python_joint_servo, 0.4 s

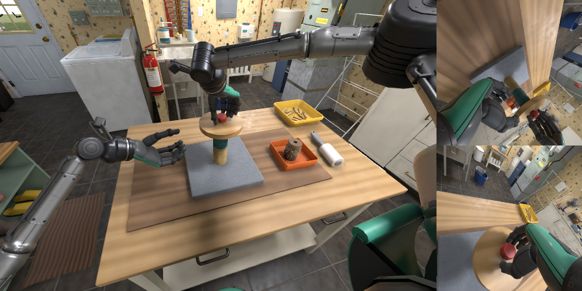R joints 118 34 -118 96 74 -87 107, 548 -192 252, -1 -1 -100, 66 -75 0, 44, tips 14 18 124, 21 77 125, 4 78 126, -13 75 122, -28 78 109. L joints 34 25 -33 100 75 -61 132, 515 -40 222, 19 -97 13, -18 9 98, 42, tips 15 -18 124, 21 -75 125, 4 -75 125, -13 -76 122, -27 -77 109. Torso joints 349. Base. Head -19 40. Camera 95 -27 554, 70 -25 -67, -32 -95 1
right.servo_j([2.060, 0.600, -2.053, 1.670, 1.299, -1.516, 1.870])
right.gripper.move(0.044)
right.move_thumb(0.014, 0.018, 0.124)
right.move_index(0.021, 0.077, 0.125)
right.move_middle(0.004, 0.078, 0.126)
right.move_ring(-0.013, 0.075, 0.122)
right.move_little(-0.028, 0.078, 0.109)
left.servo_j([0.593, 0.440, -0.583, 1.744, 1.306, -1.067, 2.302])
left.gripper.move(0.042)
left.move_thumb(0.015, -0.018, 0.124)
left.move_index(0.021, -0.075, 0.125)
left.move_middle(0.004, -0.075, 0.125)
left.move_ring(-0.013, -0.076, 0.122)
left.move_little(-0.027, -0.077, 0.109)
torso.move(0.349)
base.move(0.000, 0.000, 0.000)
head.move(-0.329, 0.698)

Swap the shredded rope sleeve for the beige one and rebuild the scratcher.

right.servo_j([2.070, 0.900, -2.036, 1.835, 1.284, -1.016, 1.012])
right.gripper.move(0.046)
right.move_thumb(0.015, 0.016, 0.124)
right.move_index(0.021, 0.078, 0.125)
right.move_ring(-0.013, 0.078, 0.122)
right.move_little(-0.028, 0.080, 0.109)
left.servo_j([0.592, 0.440, -0.583, 1.742, 1.307, -1.066, 2.300])
left.move_index(0.021, -0.076, 0.125)
left.move_little(-0.028, -0.077, 0.109)
head.move(-0.328, 0.698)
